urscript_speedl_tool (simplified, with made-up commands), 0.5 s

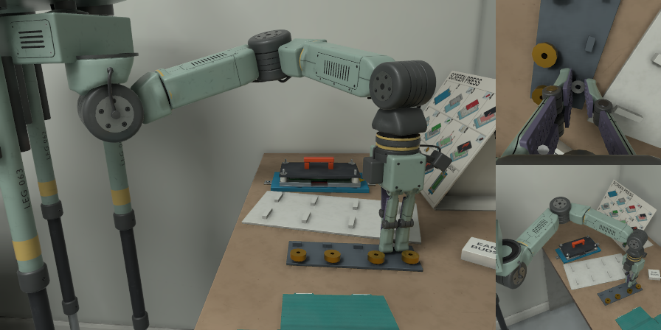R 221 313 592, 0 100 -1, -11 1 99, 14. Base. Camera 339, -1 29 96, 100 4 0

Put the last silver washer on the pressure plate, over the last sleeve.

speedl(in_tool([-0.003, 0.019, -0.040, -0.01, -0.01, 0.00]), a=5)
rq_move(234)
set_base([0.000, 0.000, 0.000])
